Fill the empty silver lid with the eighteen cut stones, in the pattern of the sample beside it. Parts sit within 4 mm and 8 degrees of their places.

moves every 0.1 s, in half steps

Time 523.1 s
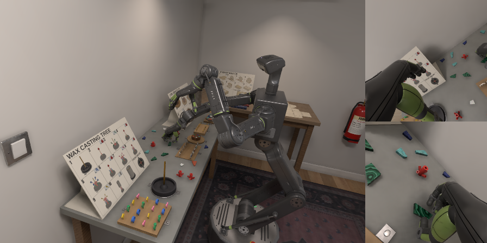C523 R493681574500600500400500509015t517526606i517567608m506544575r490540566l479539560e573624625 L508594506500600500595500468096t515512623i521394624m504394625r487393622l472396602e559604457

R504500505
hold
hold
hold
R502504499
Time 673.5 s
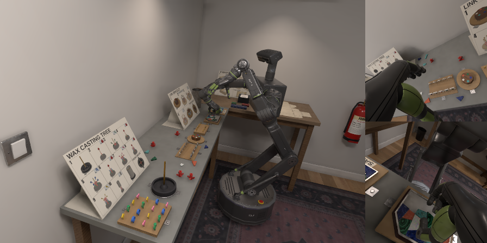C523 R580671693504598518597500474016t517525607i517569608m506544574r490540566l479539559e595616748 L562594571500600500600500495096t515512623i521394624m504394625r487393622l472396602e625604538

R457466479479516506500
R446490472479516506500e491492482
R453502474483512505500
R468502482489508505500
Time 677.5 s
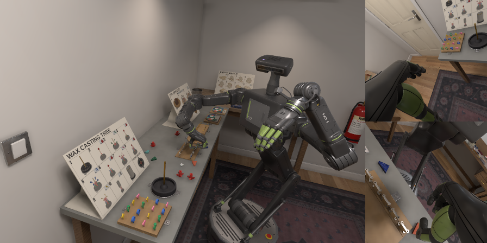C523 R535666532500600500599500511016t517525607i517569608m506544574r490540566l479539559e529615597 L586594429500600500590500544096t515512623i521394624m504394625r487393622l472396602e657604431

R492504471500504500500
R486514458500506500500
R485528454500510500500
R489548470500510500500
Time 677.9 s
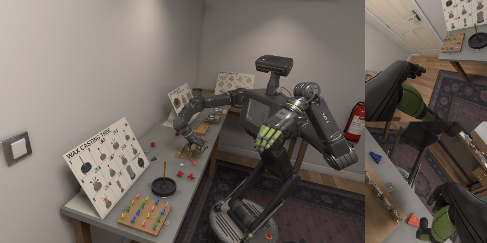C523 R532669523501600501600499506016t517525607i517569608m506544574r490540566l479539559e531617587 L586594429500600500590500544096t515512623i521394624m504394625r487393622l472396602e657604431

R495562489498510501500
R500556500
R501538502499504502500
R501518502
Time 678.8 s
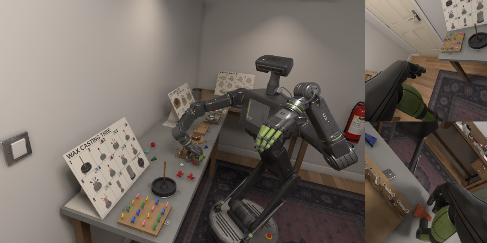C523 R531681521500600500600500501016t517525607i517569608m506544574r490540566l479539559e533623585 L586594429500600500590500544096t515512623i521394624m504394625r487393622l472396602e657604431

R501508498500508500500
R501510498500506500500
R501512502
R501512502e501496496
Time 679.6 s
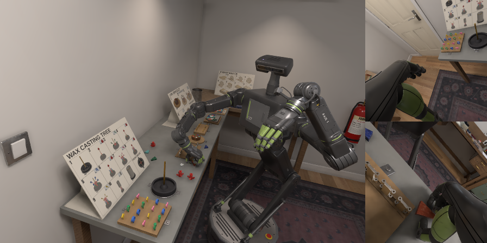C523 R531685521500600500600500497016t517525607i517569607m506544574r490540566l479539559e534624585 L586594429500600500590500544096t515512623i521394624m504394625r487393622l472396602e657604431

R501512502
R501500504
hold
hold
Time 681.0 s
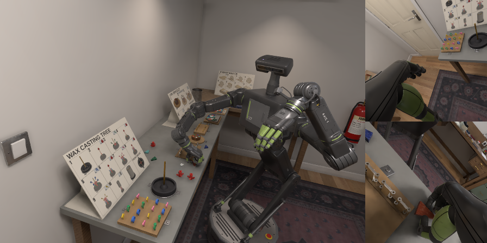C523 R531684521500600500600500497008t517529607i518562609m506544574r490540566l479539559e534624585 L586594429500600500590500544096t515512623i521394624m504394625r487393622l472396602e657604431

Rt500501498i500498497m500500499r500500499l500500499
Rt500503498i500498497m500500497r500500497l501500497
Ri501496499
Rm500500497r500500497l501500497
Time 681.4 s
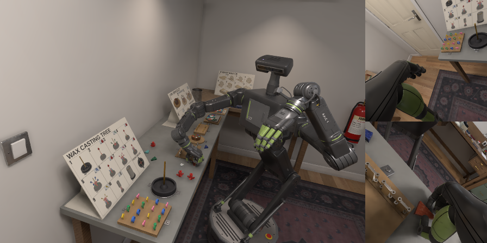C523 R531684521500600500600500497008t517530606i518562607m507544571r490540563l479539557e534624585 L586594429500600500590500544096t515512623i521394624m504394625r487393622l472396602e657604431

Rm500500497r500500497
R501502502m500500497r500500497l500500498
Rm500500497r500500497l500500498
R501500502t500503498i501495497m500500497r500501498l500501498
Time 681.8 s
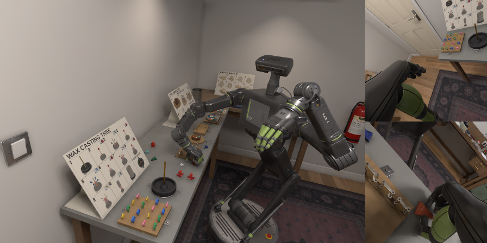C523 R531684521500600500600500497008t518530606i518562608m507544568r490540560l479539554e534624585 L586594429500600500590500544096t515512623i521394624m504394625r487393622l472396602e657604431

R501484504500504500500t500506497i501492496m500500497
R500462506500508500500i501491496m500500497r499501498l500501499
R494440516498524501500m500501498l500501498
R489428534498542501500i502492496m500501498r500501498
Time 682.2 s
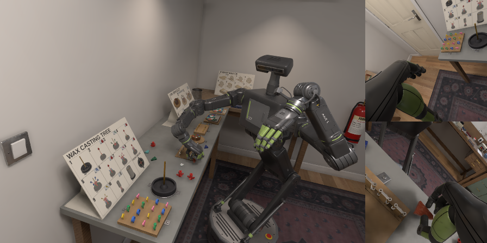C523 R530676522500600500599500488007t518530607i518562608m507544564r490541558l479541552e531621590 L586594429500600500590500544096t515512623i521394624m504394625r487393622l472396602e657604431

R474438568499554498500t500505497i502493496l500501499e478470610
R461458595499558498500t500504498i501494497r500501499l500501499e488476632
R454480607499560498500t500503498r499501499e503486639
R452496609499562498500r499502499e516490635
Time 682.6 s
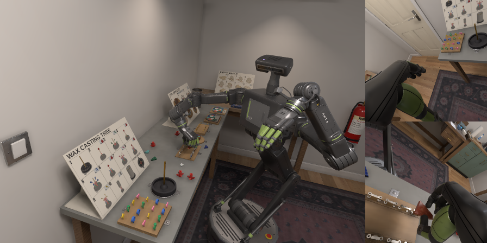C523 R522666540500600500585500447008t518530607i518562608m507545563r490542556l478542551e529617618 L586594429500600500590500544096t515512623i521394624m504394625r487393622l472396602e657604431

R451502612500562500500t499502498i501495498e530488633
R453502611500560500500e539486622
R453500611499560498500i501496498m500500501r500500501l500500501
R452502609499560498500t499501498
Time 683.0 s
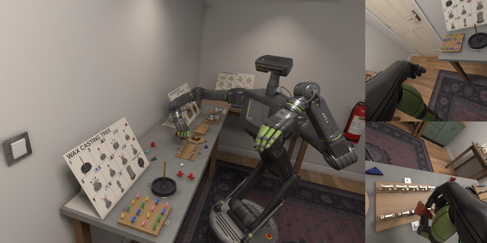C523 R512666564500600500551500414008t518530607i518562608m507545563r490543556l478542551e537614646 L586594429500600500590500544096t515512623i521394624m504394625r487393622l472396602e657604431

R458502600500554500500l501499501
R464502585500546500500m500500501
R475502564500534500500t500503498i501494497
R483502542501524502500t500504498i501493496m500500499
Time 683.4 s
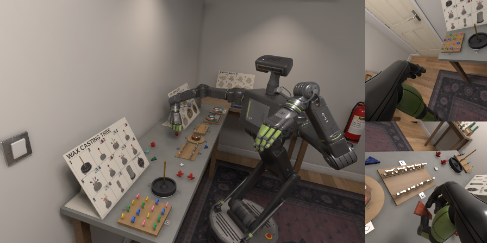C523 R504666583500600499518499402008t517530606i518562608m507545564r490543557l478541552e547612660 L586594430500600500590500544096t515512623i521394624m504394625r487393622l472396602e657604431

R492500521501512502500t500505498i501492496r500500499l500500499
Rt500504498i502493497
Ri501493497l500501499
Rt500503498i501494497
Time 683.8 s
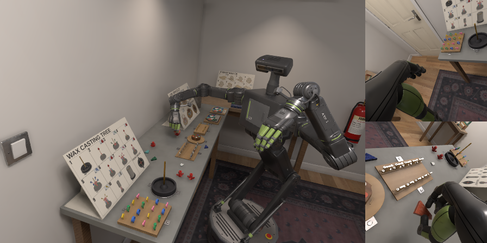C523 R502666586500600500513500401007t518531607i518561608m507545563r490543556l478542551e548612662 L586594429500600500590500544096t515512623i521394624m504394625r487393622l472396602e657604431

Rt500502498i501495497
Rt499501499i501496498l500500501 B501502495
Rm500500501r500500501l501499501 B501506487
R502502499t499500499m500500502r500500502l501499502 B502510477
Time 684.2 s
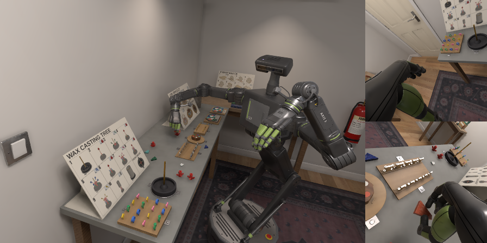C523 R503666587500600500511500401007t517530607i518561608m507545563r490543556l478542551e550612662 L584594430500600500590500543096t515512623i521394624m504394625r487393622l472396602e655604429

Rr500499502 B504514468
Rm500499502 B505517460
Rt500503498i501496498 B506521452
Rt500504498i501495498m500500499r500501499l500500499 B507524444
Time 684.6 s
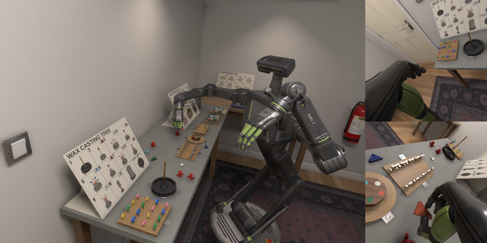C523 R508666596499600500499500400007t517530607i518561608m507544566r490542558l478541553e564612665 L569594430500600500595500532096t515512623i521394624m504394625r487393622l472396602e640604421

Ri501495497m500501498r500501498 B508527438
Rm500501498 B509528433
Rt500502498i501495497l500501499 B510531427
Ri501496498 B510533424
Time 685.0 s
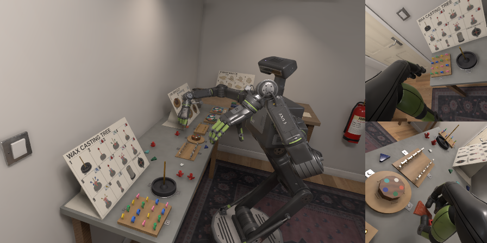C523 R519666609499600500478500402008t517530607i518561608m507545564r490543557l478541552e588612665 L545594434500600500599500511096t515512623i521394624m504394625r487393622l472396602e612604411

Rt500501498l501500500 B510533423
Ri500496498m500500501r500500501 B511533421
Ri500495497 B511533420
Rt500503498i501494497 B511533421
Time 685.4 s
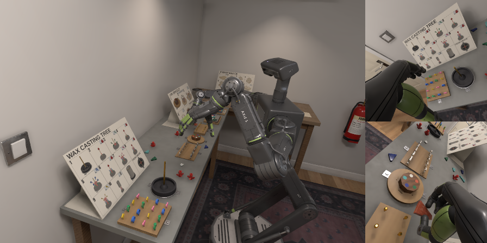C523 R535666621499600500456500410008t518530606i518561608m507545564r490543557l479541552e615612659 L518594445500600500599500487096t515512623i521394624m504394625r487393622l472396602e577604407

Rt500504498i502493497m500500499r500500499 B510533423
Rt500505497 B509531427
Ri501493496l500500499 B509529432
Rt499503498m500500499 B508527437
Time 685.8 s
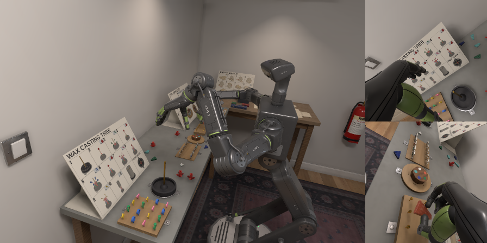C523 R552666629499600500436500423007t518531606i519562608m507545563r490543557l479541551e639612648 L496594461500600500594500465096t515512623i521394624m504394625r487393622l472396602e545604410

Rt499502498i500494497 B507525443
B507522449
Rt499501498i501495497 B506518457
Rt499501499 B504514466
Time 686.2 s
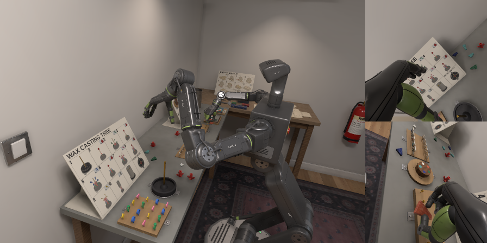C523 R565666632499600500425500434007t518531606i518562608m507545563r490542556l478541551e655612637 L483594475500600500587500450096t515512623i521394624m504394625r487393622l472396602e523604418

Rm500500501l500500501 B502511476
Rt499503498i501494497 B501508485
Rt500504498i501493497 B501504493
Rm500500499
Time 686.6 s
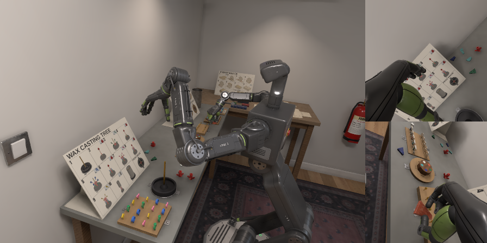C523 R569666632499600501422500438008t517530607i518561608m507545564r490542556l478541551e659612632 L479594479500600500584500446096t515512623i521394624m504394625r487393622l472396602e516604421

Ri501494497l500500499
Rt500503497
Rt500502498i501495498
Ri501496498l501500500
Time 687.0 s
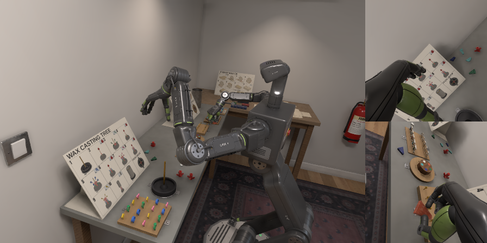C523 R570666632499600500421500438007t518531607i518561608m507545562r490542556l478541551e659612632 L479594480500600500584500446096t515512623i521394624m504394625r487393622l472396602e516604421

Rt499501498m500500501l501500501
Rm500500502r500500501
hold
Rt500502498i501494497
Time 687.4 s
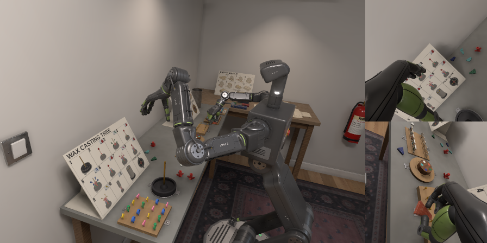C523 R569666632499600500422500438008t517530606i518561608m507545564r490542557l478541552e658612632 L479594480500600500584500446096t515512623i521394624m504394625r487393622l472396602e516604421

Rt500504498i501493496
R503504518500506500500m500500499r500500499
R510504535500514500500
R516504556500524500500i501494497
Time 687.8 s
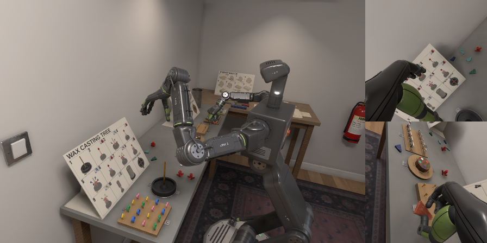C523 R571666636499600501418500442007t517531607i518561608m507545564r490542557l478541552e660612632 L479594480500600500584500446096t515512623i521394624m504394625r487393622l472396602e516604421

R521504573498534501500
R527502592498542501500t499502498m500500499r499501499l500501499
R530502604500546500500i501495497
R532504610500548500500
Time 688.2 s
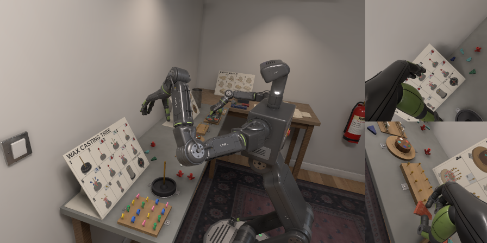C523 R576666654499600500405500469007t517531607i518561608m507545563r490543556l478542551e664611631 L479594480500600500584500446096t515512623i521394624m504394625r487393622l472396602e516604421

R534504609500548500500
R532506610500550500500m500500501
R530510606500550500500i501494497
R526522590500542500500t500503498e490494503
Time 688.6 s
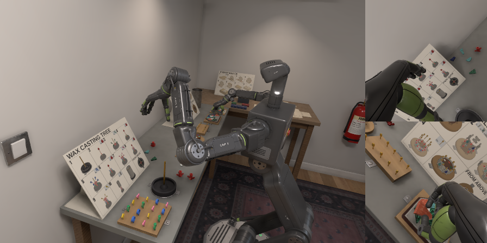C523 R583666678500600500400500507007t517531606i518562608m507545563r489543556l478542551e664611631 L479594480500600500584500446096t515512623i521394624m504394625r487393622l472396602e516604421

R521534571502536499500m500500499
R511538545502526499500
R504538520500516500500
R500526506500508500500
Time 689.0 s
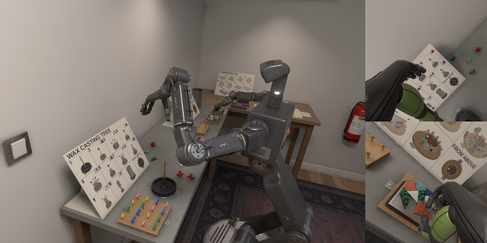C523 R587673688500600500404500527007t517531607i518562608m507545562r489543556l478542551e661612632 L479594480500600500584500446096t515512623i521394624m504394625r487393622l472396602e516604421

hold
hold
hold
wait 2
R497506505
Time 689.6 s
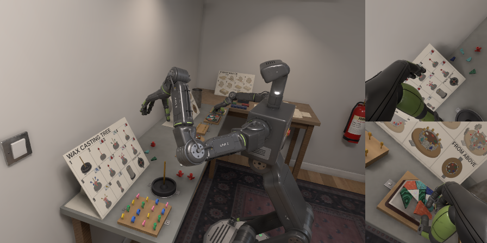C523 R587674688500600500404500528007t517531607i518562608m507545562r489543556l478542551e661613632 L479594480500600500584500446096t515512623i521394624m504394625r487393622l472396602e516604421

R496508507
hold
Rt499502498i501495498
hold
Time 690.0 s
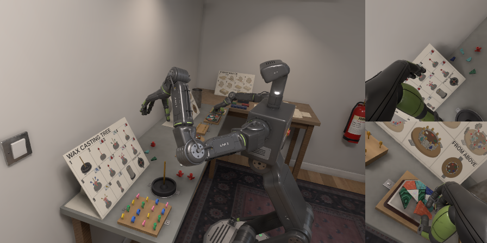C523 R586674688500600500404500528007t517531607i518562608m507545562r489543556l478542551e660613632 L479594480500600500584500446096t515512623i521394624m504394625r487393622l472396602e516604421

hold
R498506501t500502498
R494508500500498500500
R491508498
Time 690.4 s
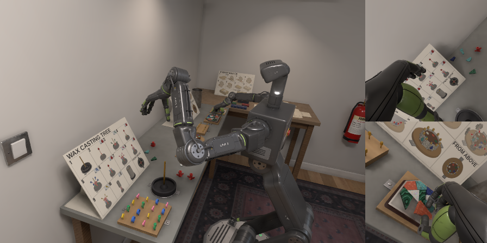C523 R586675688500600500404500527007t517531606i518562608m507545562r489543556l478542551e660613632 L479594480500600500584500446096t515512623i521394624m504394625r487393622l472396602e516604421

R491508496500496500500
R493510496
R493510496500498500500
R493510498500498500500
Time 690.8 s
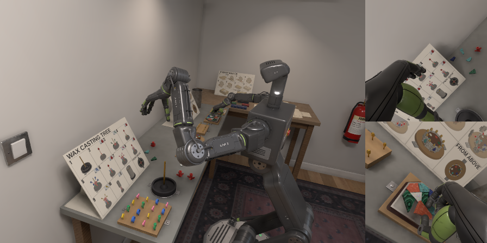C523 R584676687500600501403500526007t517531606i518562608m507545562r489543556l478542551e660614632 L479594480500600500584500446096t515512623i521394624m504394625r487393622l472396602e516604421

R496512501
R499512504
R501512504
R499510502
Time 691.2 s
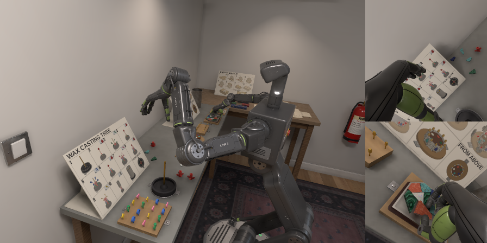C523 R584677686500600501403499525007t517531606i518562608m507545562r489543556l478542551e659614632 L479594480500600500584500446096t515512623i521394624m504394625r487393622l472396602e516604421

R496506501
R494504502
R492504500
hold
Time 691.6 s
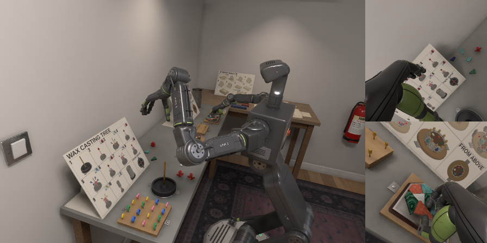C523 R583678686500600501403500525007t517531606i518562608m507545562r489543556l478542551e659614632 L479594480500600500584500446096t515512623i521394624m504394625r487393622l472396602e516604421

R494504502
R496504501
hold
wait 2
R501504502t500501499i501496498m500500501
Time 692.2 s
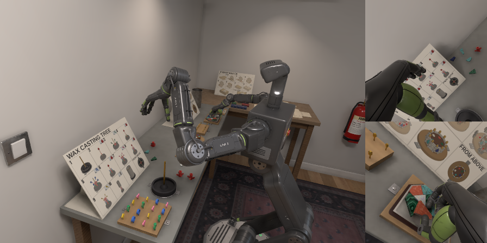C523 R582678685500600501403499525007t517531606i518562608m507545562r489543556l478542551e659614632 L479594480500600500584500446096t515512623i521394624m504394625r487393622l472396602e516604421

Ri500499500m500500501
R501506502t500499500i500501500m500500499
Rt500496500i500503500m500500499
Ri500504500
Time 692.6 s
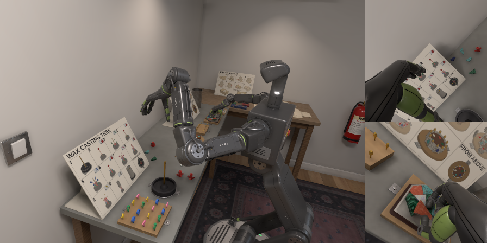C523 R582678685500600501403499525009t517530606i518563608m507545562r489543556l478542551e659614632 L479594480500600500584500446096t515512623i521394624m504394625r487393622l472396602e516604421

Rt500498500m500499503r500499502l500499501
Rm500499506r500498505l501497503
Ri499501499r500499504l501498506
Rm500500506r501497504l501498505
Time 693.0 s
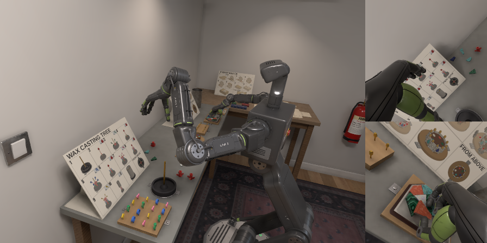C523 R582678685500600501403499525012t517527606i518566608m507544567r490542560l478540554e659614632 L479594480500600500584500446096t515512623i521394624m504394625r487393622l472396602e516604421

Rm500500506r501498504l500500502
Rl500500502
R499502504t499494500i499506500m500500503r500500502
R499492504500504500500t498487505i498516507r500500502
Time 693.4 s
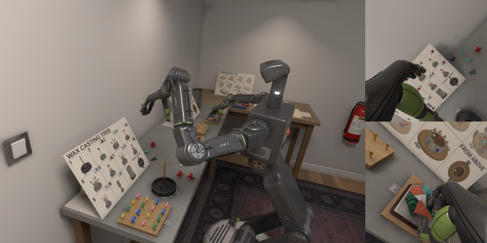C523 R582678685500600501403500525015t517526606i517568608m507544573r491540564l478539558e659614632 L479594480500600500584500446096t515512623i521394624m504394625r487393622l472396602e516604421

R499482502499510498500t497487507i498515507l500500502
R501486502498524499500t498489506
R499496502498542499500r499501501
R499502504497554497500t500497501
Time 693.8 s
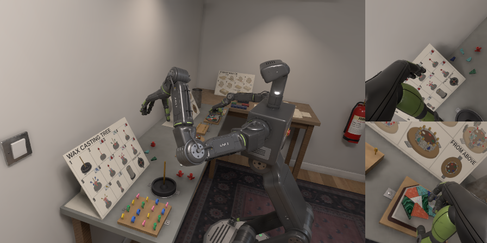C523 R582674685501600500410501543037t514511613i515583615m507544574r490540565l478539559e662612632 L479594480500600500584500446096t515512623i521394624m504394625r487393622l472396602e516604421

R499500504497560497500l501500500
R499500502498562499500
R499502502498564499500
R499502504495564497500
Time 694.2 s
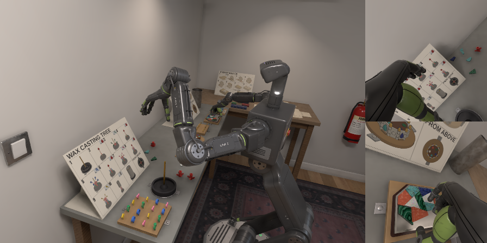C523 R582674685502600497439503579038t515510614i515583615m507544574r490540566l479539559e662611632 L479594480500600500584500446096t515512623i521394624m504394625r487393622l472396602e516604421

R497502505495564497500
R497502505496564499500e469494507
R499502504496564499500
R501502504496564499500
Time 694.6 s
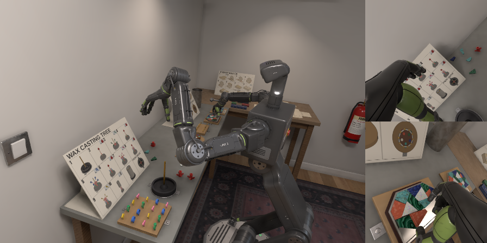C523 R582673685501600494483507598038t515510614i515583615m507544574r490540566l479539559e655611633 L479594480500600500584500446096t515512623i521394624m504394625r487393622l472396602e516604421

R499504502494562500500
R499506502494556500500
R499506502496548499500
R499508502498536501500
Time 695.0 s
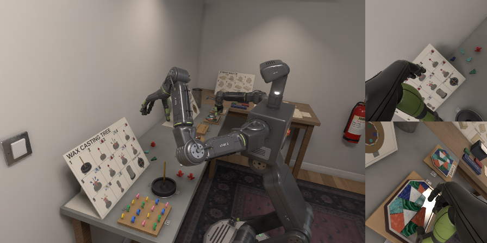C523 R582673685498600491525510596038t515510614i515583615m507544574r490540566l479539559e646612634 L479594480500600500584500446096t515512623i521394624m504394625r487393622l472396602e516604421

R499510502498522501500
R501508502498510499500
R498506501500504500500
R499504502
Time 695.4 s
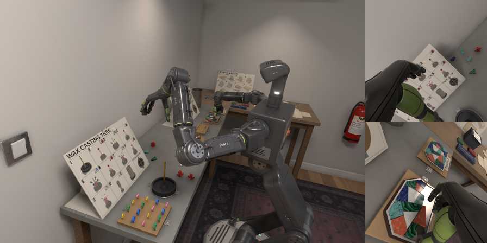C523 R582674685496599491536510593038t515510614i515583615m507544574r490540566l479539559e643613634 L479594480500600500584500446096t515512623i521394624m504394625r487393622l472396602e516604421

hold
hold
R501508504
R502514506
R502516506
